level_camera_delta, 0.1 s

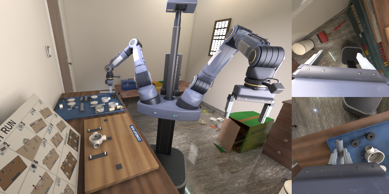R -327 427 1215, 0 100 0, 21 0 -98, 19. L 389 242 444, 0 100 0, -98 0 22, 110. Base. Camera 478, 1 36 93, 100 -4 0

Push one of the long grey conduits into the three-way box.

R501468499500500500481 L500500500500500500500 B500500500
